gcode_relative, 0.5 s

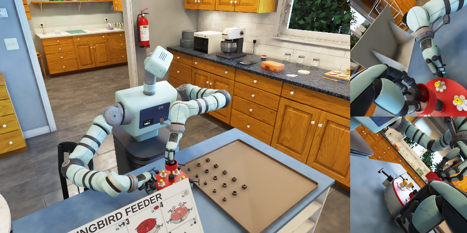R 486 -230 41, -4 42 -91, -8 90 42, 0, tips 18 37 68, 15 38 104, 5 37 63. L 502 -138 150, 0 1 -100, -67 74 1, 14, tips 11 -22 104, 24 -49 105, 4 -49 104. Base. Camera 1172 -575 752, -74 50 -45, 57 82 -1

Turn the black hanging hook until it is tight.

T2 G91 G1 X0.0 Y-0.2 Z-0.1 A-0.3 B-0.1 C-15.3 S0.0
T2 M100 (thumb) 0.9 0.4 -0.2
T2 M100 (index) -0.6 1.4 -0.4
T2 M100 (middle) 0.5 0.1 1.0
